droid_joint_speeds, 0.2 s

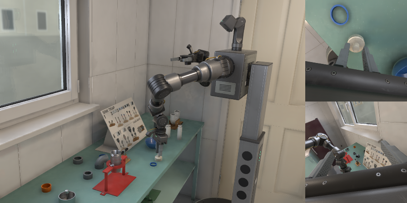R joints 53 25 -21 140 -65 -18 -75, 446 -16 561, 35 94 -7, 93 -35 -9, 110. L joints 71 59 -122 111 -46 -25 8, 336 405 49, 0 0 -100, 80 -60 -1, 30. Torso joints 847. Camera -394 1822 779, 47 -84 -25, -87 -50 5

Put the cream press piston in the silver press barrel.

[0.01, -0.01, -0.01, 0.00, 0.00, -0.01, 0.00, 0.00, -0.05, -0.01, 0.00, -0.06, 0.06, 0.01, -0.06, 0.73, 0.000]
